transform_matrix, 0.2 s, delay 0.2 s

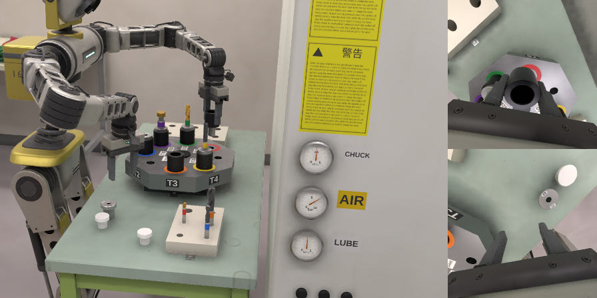R 259 -188 112, -6 7 -100, -66 -75 -1, 59. L 470 167 178, 0 0 -100, 68 -73 0, 50. Base. Camera 668 -1637 767, -8 93 -36, 99 10 5
right matrix: 0.744 -0.665 -0.065 0.259 -0.662 -0.747 0.067 -0.188 -0.093 -0.007 -0.996 0.112; gripper: 0.059
left matrix: 0.734 0.679 -0.003 0.470 0.679 -0.734 0.001 0.167 -0.002 -0.003 -1.000 0.178; gripper: 0.050
base: 0.000 0.000 0.000

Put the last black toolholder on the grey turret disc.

right matrix: 0.724 -0.686 -0.072 0.236 -0.683 -0.727 0.068 -0.251 -0.099 0.000 -0.995 0.080
left matrix: 0.735 0.679 -0.001 0.471 0.679 -0.735 -0.001 0.137 -0.001 0.000 -1.000 0.173; gripper: 0.040
